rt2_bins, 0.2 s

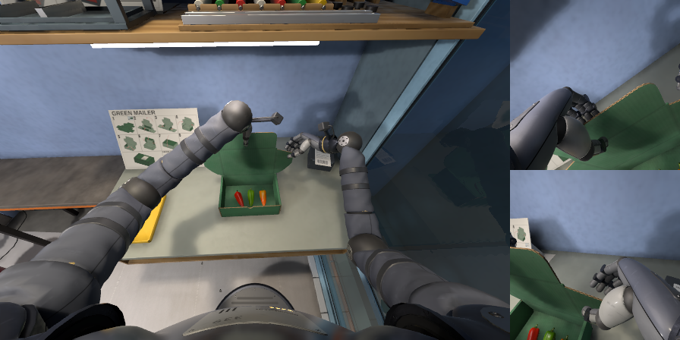R 629 -140 223, -4 71 -71, 100 5 -1, 33, tips 15 23 125, 21 71 126, 4 71 125, -13 71 122, -28 74 109. L 622 33 297, 16 1 -99, -99 -4 -16, 35, tips 15 -22 124, 21 -72 125, 4 -72 125, -13 -72 122, -27 -74 109. Base. Head 0 50. Camera 128 0 704, 64 0 -77, 0 -100 0

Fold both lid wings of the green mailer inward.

0 128 134 121 128 128 128 167 128 128 128 128 128 128 128 128 128 128 128 128 128 128 128 128 128 128 128 128 128 161 128 128 128 128 128 128 128 128 128 128 128 128 128 128 128 128 128 128 128 128
